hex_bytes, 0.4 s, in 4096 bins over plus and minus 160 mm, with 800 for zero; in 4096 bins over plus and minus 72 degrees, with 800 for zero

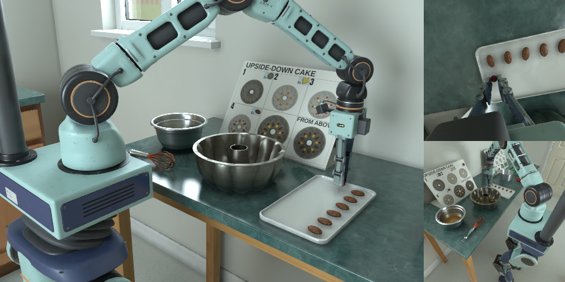R 340 434 935, 0 100 0, -62 0 -79, 17. Base. Camera 473, 0 34 94, 100 0 0

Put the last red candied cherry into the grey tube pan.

6EA8293F47FD8035EBE49800800800
